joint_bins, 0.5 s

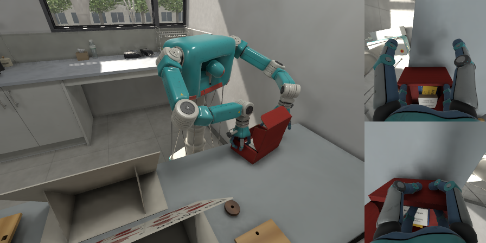R joints 55 38 -68 103 54 -86 -52, 435 -156 48, 17 -4 -98, -57 81 -13, 12, tips 0 -18 120, 18 0 120, 0 8 116, -8 0 117. L joints 64 27 -63 77 -111 88 94, 499 105 82, 0 -3 -100, 82 58 -2, 126, tips 0 73 123, 73 0 123, 0 -73 123, -73 0 124. Torso joints 496. Base. Camera 676 -798 630, -59 57 -57, 69 72 0

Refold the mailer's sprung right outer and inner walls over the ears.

128 129 128 129 128 128 128 0 128 128 128 128 127 128 129 126 126 126 127 130 128 128 128 128 128 128 128 236 128 128 128 128 128 128 128 128 128 128 128 128 128 128 128 128
